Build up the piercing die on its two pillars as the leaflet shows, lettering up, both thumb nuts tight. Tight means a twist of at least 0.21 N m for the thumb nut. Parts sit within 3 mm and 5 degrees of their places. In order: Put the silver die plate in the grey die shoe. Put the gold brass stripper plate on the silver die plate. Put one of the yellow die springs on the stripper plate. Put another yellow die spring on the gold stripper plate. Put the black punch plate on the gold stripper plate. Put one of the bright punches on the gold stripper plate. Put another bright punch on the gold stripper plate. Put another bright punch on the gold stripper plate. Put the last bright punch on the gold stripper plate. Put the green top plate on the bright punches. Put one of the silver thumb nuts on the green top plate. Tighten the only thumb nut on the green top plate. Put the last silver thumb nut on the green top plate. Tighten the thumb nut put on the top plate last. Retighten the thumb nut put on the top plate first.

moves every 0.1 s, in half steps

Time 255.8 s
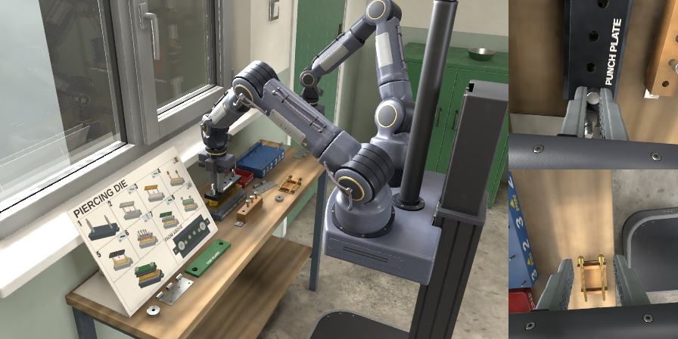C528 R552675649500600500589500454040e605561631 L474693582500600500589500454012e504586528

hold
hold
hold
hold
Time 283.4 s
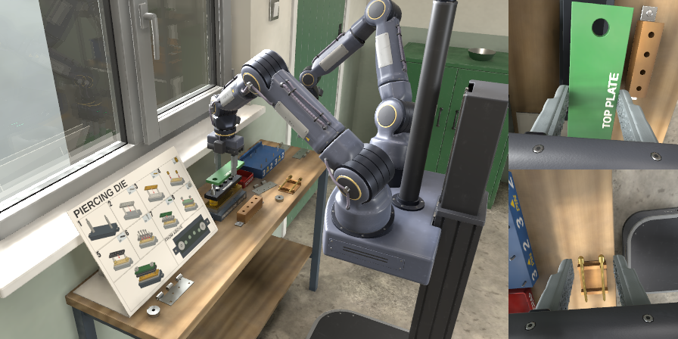C528 R552675649500600500589500454040e605561631 L480681590501600499589499454048e510581530

L488502520
hold
hold
hold
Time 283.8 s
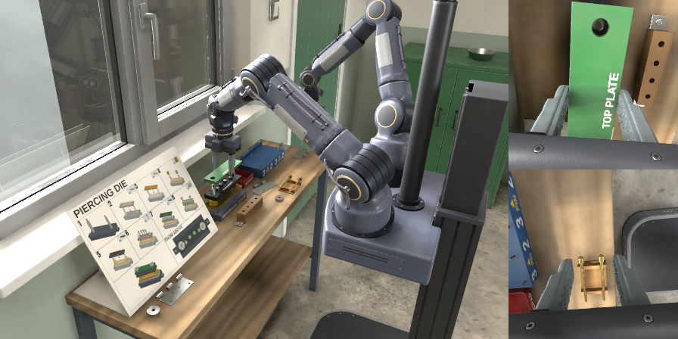C528 R552675649500600500589500454040e605561631 L478682593500600500589500454048e509583532

hold
hold
L499494496
hold
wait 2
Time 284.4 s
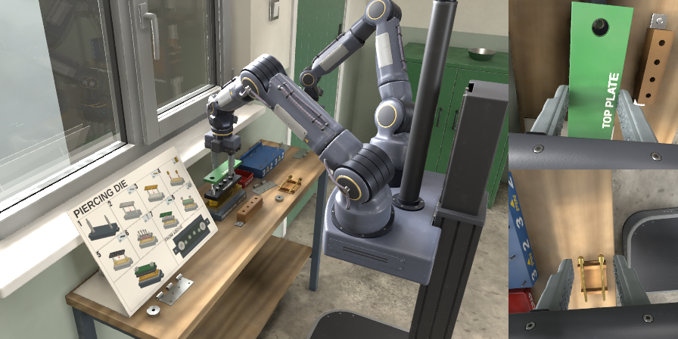C528 R552675649500600500589500454040e605561631 L478681592500600500589500454048e509583532

L502502498
L502512498
L502518498
L502520498
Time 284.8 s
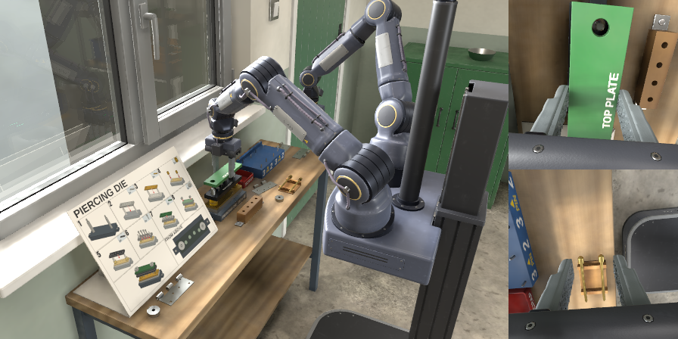C528 R552675649500600500589500454040e605561631 L478685593500600500589500454048e508585532

L500520498
L501518496
L501516496
L503514497
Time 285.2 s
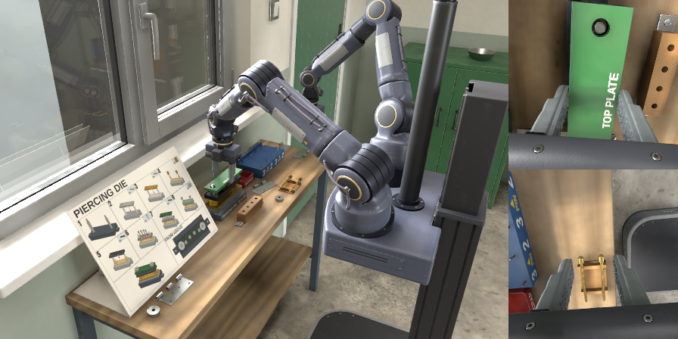C528 R552675649500600500589500454040e605561631 L478690593500600500589500454048e508587534

L500506498
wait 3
L500498498500500500513
hold
hold
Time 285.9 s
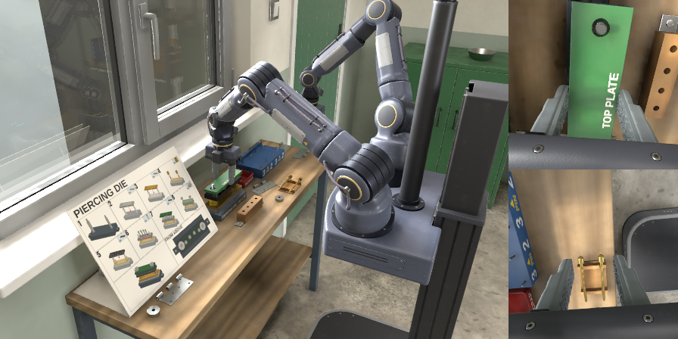C528 R552675649500600500589500454040e605561631 L478691593500600500589500454048e507588534

hold
hold
hold
L503490497
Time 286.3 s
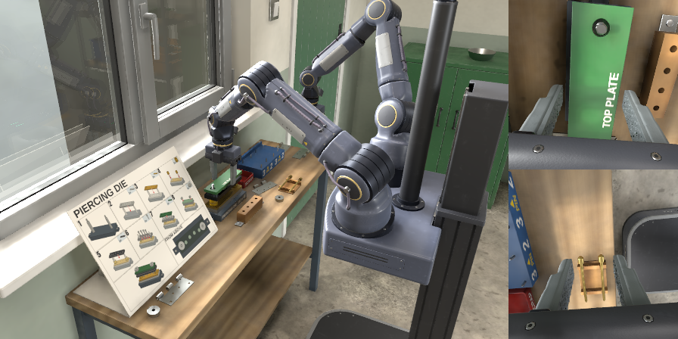C528 R552675649500600500589500454040e605561631 L478691593500600500589500454061e507588534

L503472497
L502456482502496500500
L500450455502488500500
L497458430500478500500
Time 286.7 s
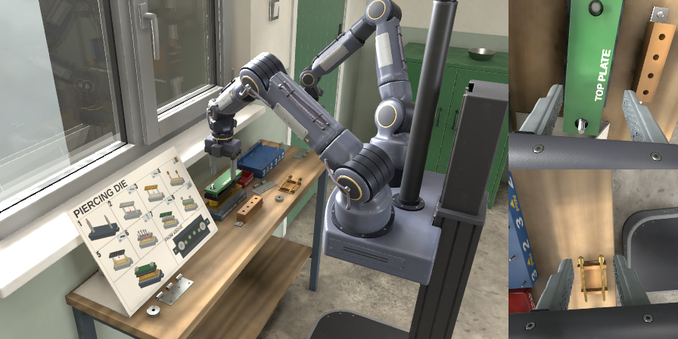C528 R552675649500600500589500454040e605561631 L478682587500600501591501460061e509582529

L496470415500468500500
L493480408500464500500
L491488410500464500500
L487492409498462500500
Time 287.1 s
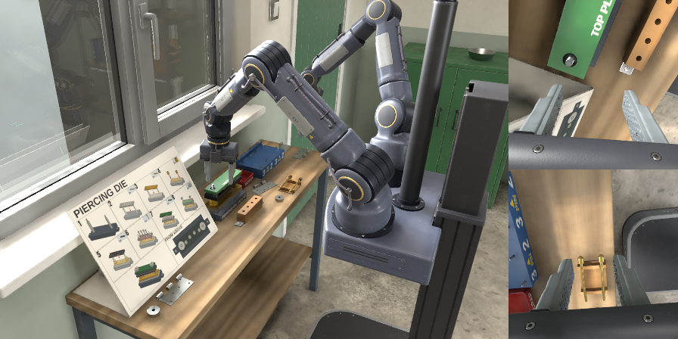C528 R552675649500600500589500454040e605561631 L476679568499600501599501485061e510572517

L485494411498462498500
L481496408500462498500e507478459
L481496410500462500500e508480461
L478496411500462500500
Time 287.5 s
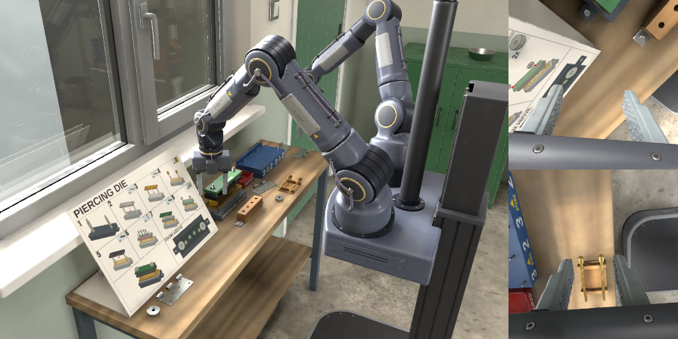C528 R552675649500600500589500454040e605561631 L472678549500600500599500514061e512567508

L476498413500462500500
L472500410500462500500
L472500414500464500500
L471498416498464500500
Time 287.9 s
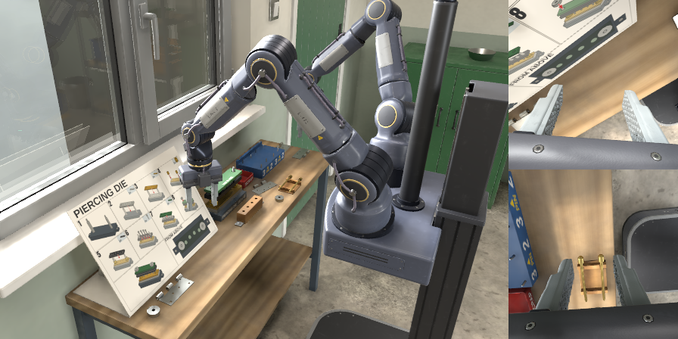C528 R552675649500600500589500454040e605561631 L466678530500600501591500541061e512565498

L471498416498462500500
L469500416500462500500
L469498418500464500500
L468498413500462500500
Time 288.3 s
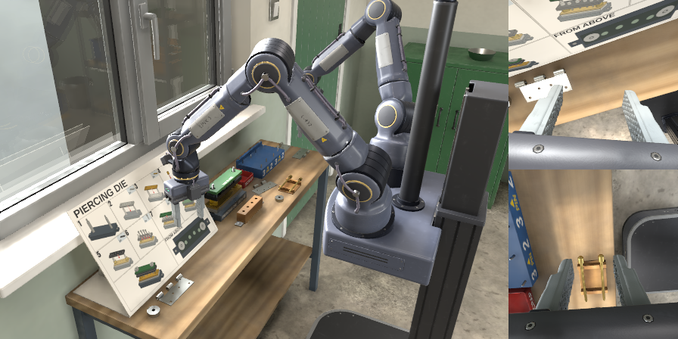C528 R552675649500600500589500454040e605561631 L459678512500600500576500565061e511565491

L469500418500464500500
L467500415500462502500
L467500417500462502500
L467502415500462500500
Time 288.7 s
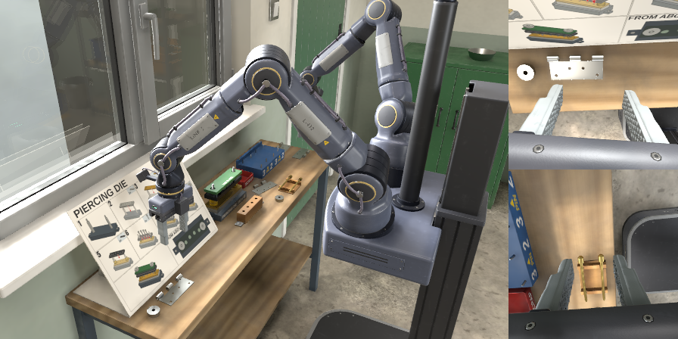C528 R552675649500600500589500454040e605561631 L451678494500600500555500584061e510567485

L471508418500464500500
L471516416500462500500
L473526418500462500500
L475538425500464500500
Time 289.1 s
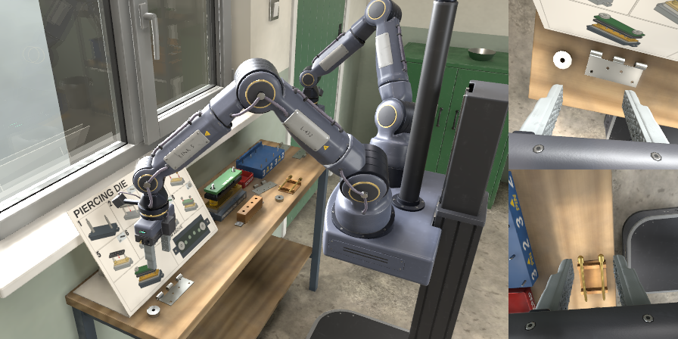C528 R552675649500600500589500454040e605561631 L445683476500600501529499596061e505572480

L479550434500464500500
L485562446500464502500
L490570463500464502500
L496562479500470500500
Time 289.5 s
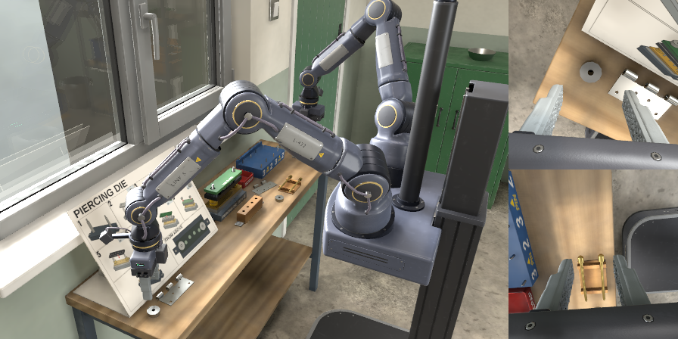C528 R552675649500600500589500454040e605561631 L442697466500600501502499600061e498582477

L500544490500480500500
L500524498500490502500
hold
L502500500
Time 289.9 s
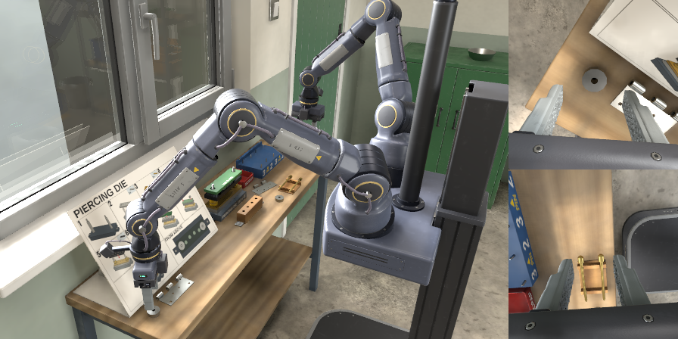C528 R552675649500600500589500454040e605561631 L441702465500600501495499600061e495587477

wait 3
L502498500
L503498503
hold
hold
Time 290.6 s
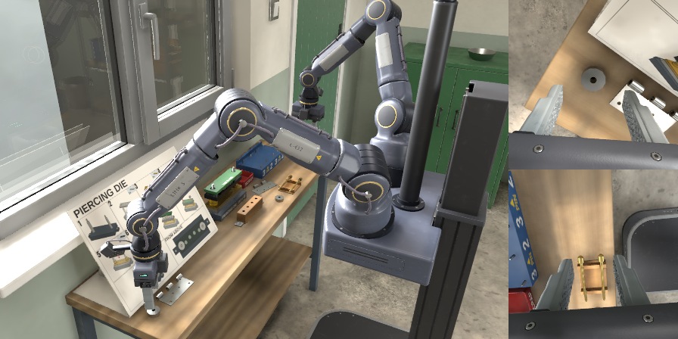C528 R552675649500600500589500454040e605561631 L442702466500600501496499600061e495587477

hold
L500498500500498500487
hold
hold
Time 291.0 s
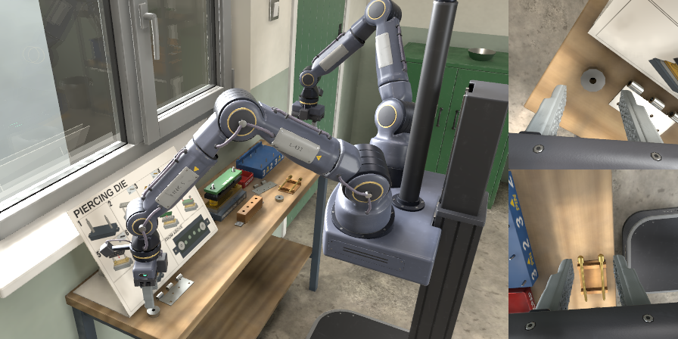C528 R552675649500600500589500454040e605561631 L441702466500600500495500600048e495587477

hold
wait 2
L502506500500498500500
L502522500500492500500
L502536500500488500500
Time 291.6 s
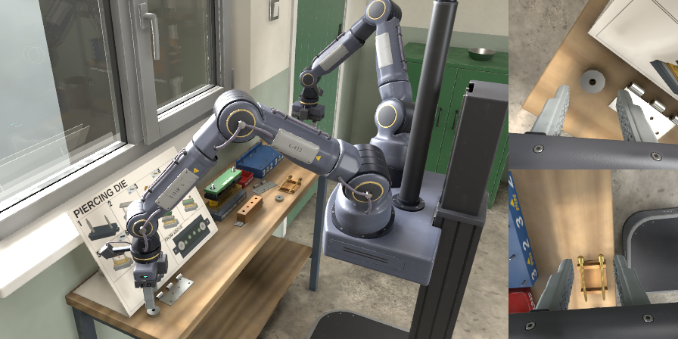C528 R552675649500600500589500454040e605561631 L441704466500600500492500600048e494588478

L502542500500488500500
L502536500
L502528498
L502520500
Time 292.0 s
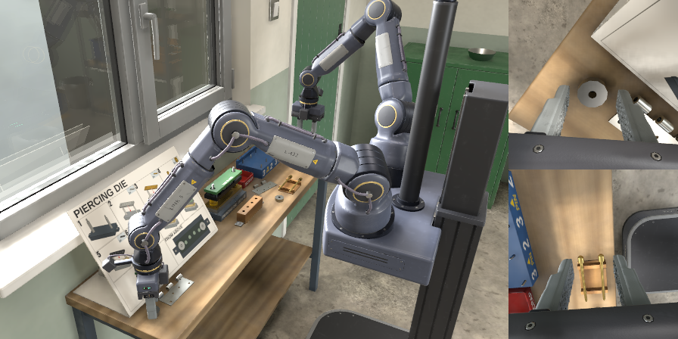C528 R552675649500600500589500454040e605561631 L441712466500600500487500599048e491594478

L500516500500498500500
L500510500
L502504498
hold
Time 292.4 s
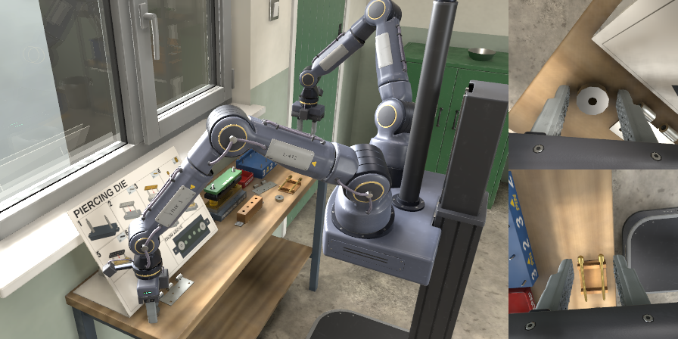C528 R552675649500600500589500454040e605561631 L441715466500600500486500599048e490596478

L502498500
hold
L502498500500500502460
L502498500500500502460
L502498500500500500460
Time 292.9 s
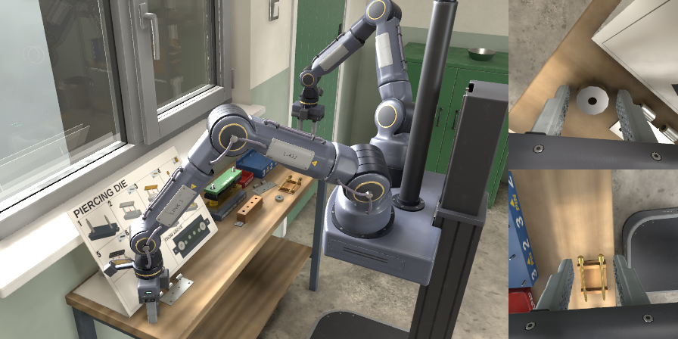C528 R552675649500600500589500454040e605561631 L441715466500600500486500599048e491596478

hold
hold
L502498498500500500465
hold
hold
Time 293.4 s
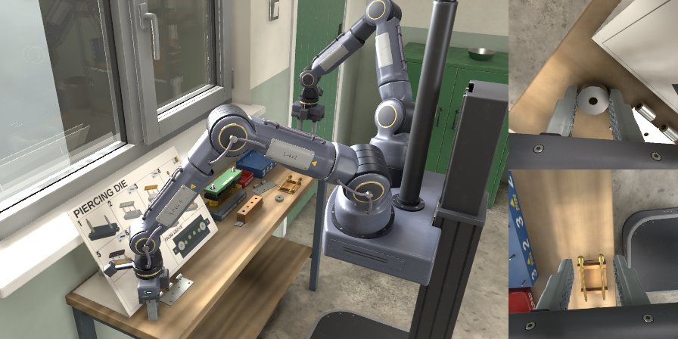C528 R552675649500600500589500454040e605561631 L441715466500600500486500599031e490596478

L502488500
L500472500
L502444500
L502414500
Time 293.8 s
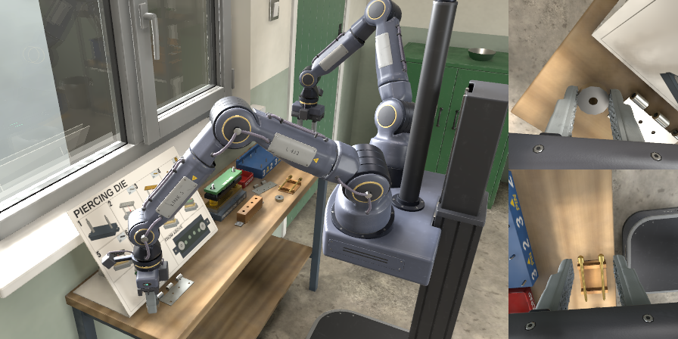C528 R552675649500600500589500454040e605561631 L441706466500600500486500599031e492591478

L507398516500490500500
L514402540500472500500
L521418566500454500500
L528436586500442498500
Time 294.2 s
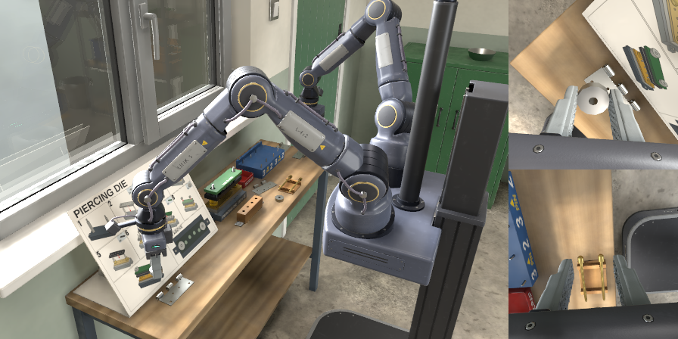C528 R552675649500600500589500454040e605561631 L444687476499600500462500593031e501577484

L534452597500438498500
L537464602500436500500e534464579
L540474601500436500500
L542482601500436500500
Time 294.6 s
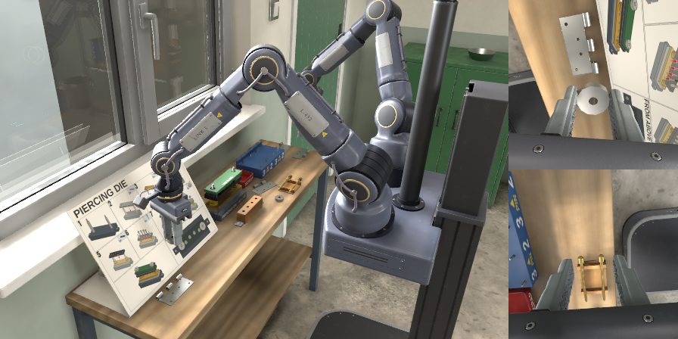C528 R552675649500600500589500454040e605561631 L452680498500600500424500565031e509568500

L543486603500434498500
L543490603500434500500
L541494605500434500500
L538496607502436500500
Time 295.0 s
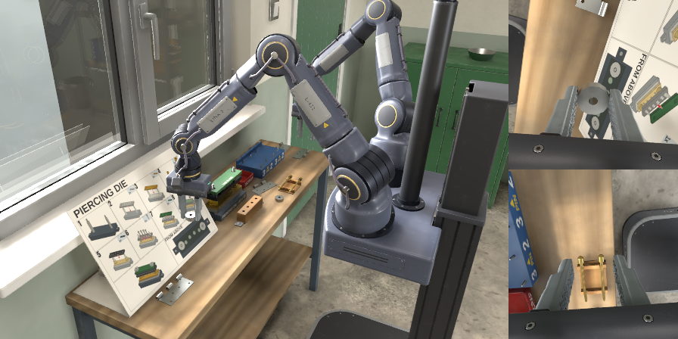C528 R552675649500600500589500454040e605561631 L461678521500600500402500521031e517565517

L537498604502436500500
L534500606500436500500
L530500609500436500500
L524500607500436500500
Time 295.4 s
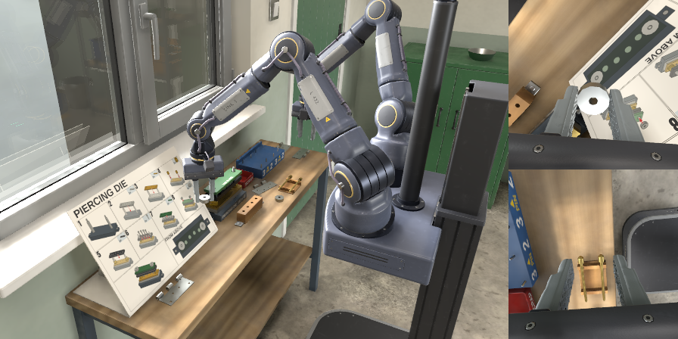C528 R552675649500600500589500454040e605561631 L468679545500600500403500474031e526568534

L520500607502436500500
L515502610502434500500
L510502606502438500500
L505504597500444500500
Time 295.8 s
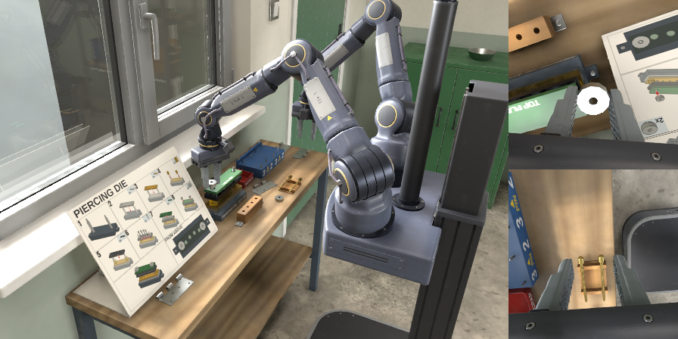C528 R552675649500600500589500454040e605561631 L471679568500600500426500433031e534577549

L503506572500456500500
L500508547502468500500
L499506524502482500500
hold
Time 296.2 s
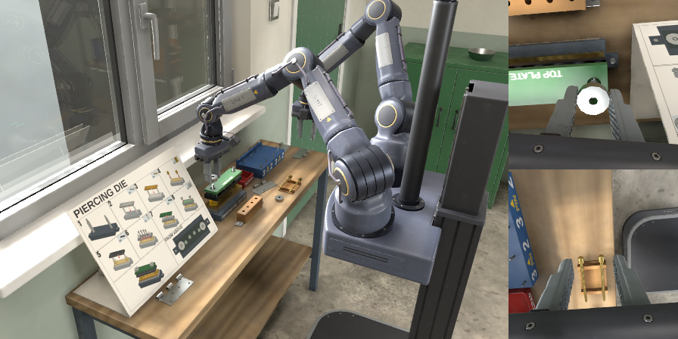C528 R552675649500600500589500454040e605561631 L471681578500600500441500419031e536584555

hold
L500498498
hold
L500500498
L501504496
L501506496
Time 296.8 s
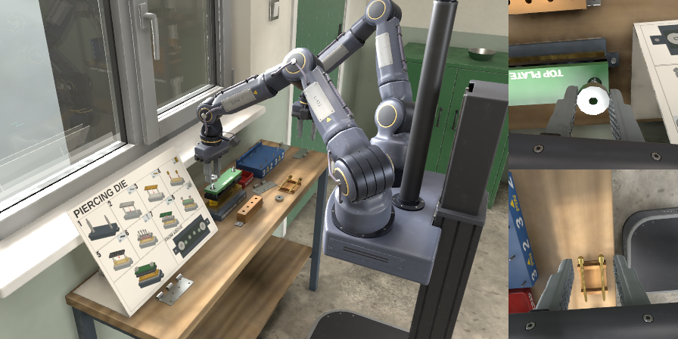C528 R552675649500600500589500454040e605561631 L471681578500600500441500419031e536584555

L500508498
L500508498
L500508498
L500508498
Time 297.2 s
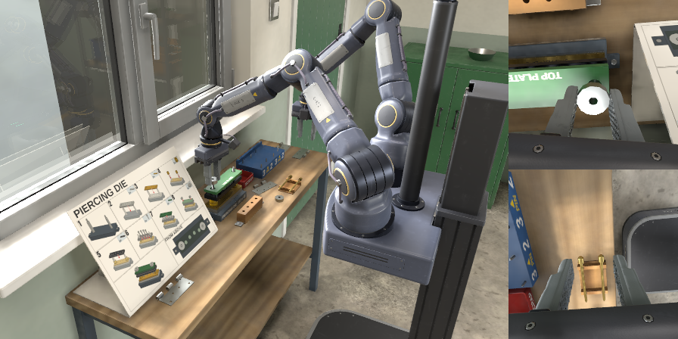C528 R552675649500600500589500454040e605561631 L471683578500600500441500419031e535585556

L500510498
L501508496
L500510498
L500508498
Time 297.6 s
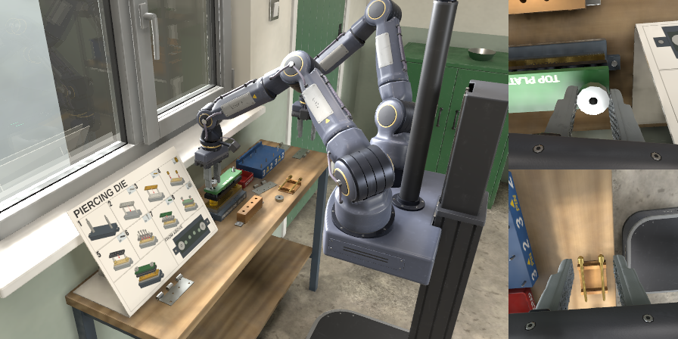C528 R552675649500600500589500454040e605561631 L470686578500600500441500419031e534587556

L500506498
L500504498
hold
hold
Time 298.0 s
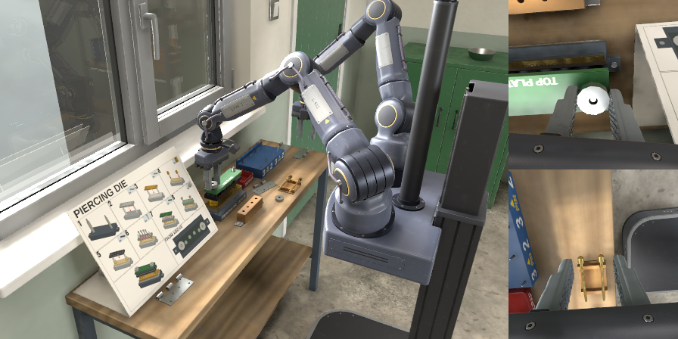C528 R552675649500600500589500454040e605561631 L470687577500600500441500419031e534587557

L500500500502546500500
L500500500502592500500e485488484
L500500500500610500500
L500500500500614500500
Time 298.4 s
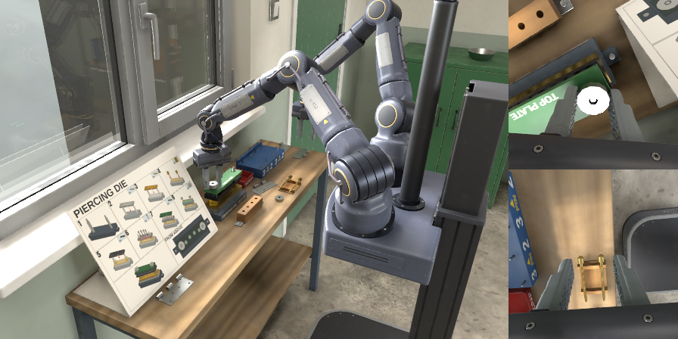C528 R552675649500600500589500454040e605561631 L470687577500600499408500461031e532585554

L500500500502614500500
L500500500502612500500
L500500500502614500500
L500500500500612498500
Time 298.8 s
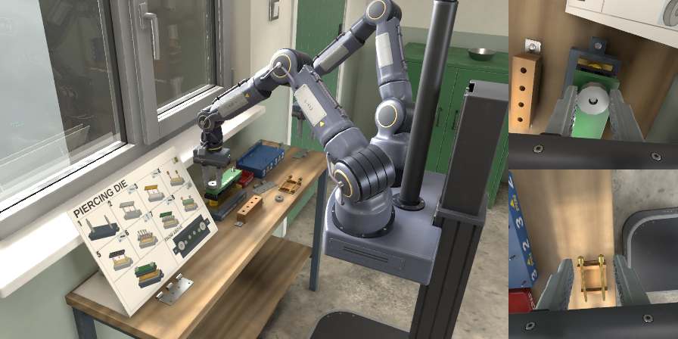C528 R552675649500600500589500454040e605561631 L470687577500600500409500541031e527582548

L500500500500614498500
L500500500502616500500
L502500500502614500500
L502500500500614500500
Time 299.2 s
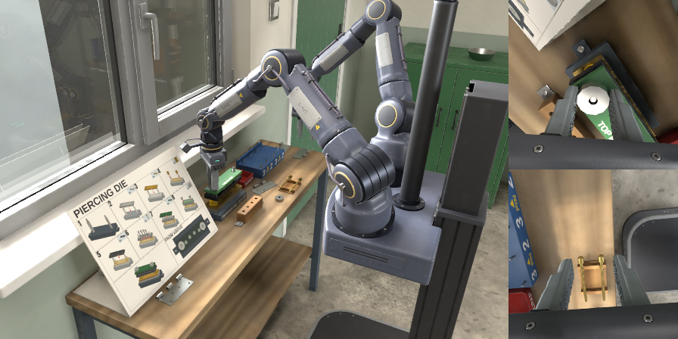C528 R552675649500600500589500454040e605561631 L471687577500600500470500596031e521580542

L502500500500614500500
L502500500500612498500
L502500500500612498500
L502500500500614500500
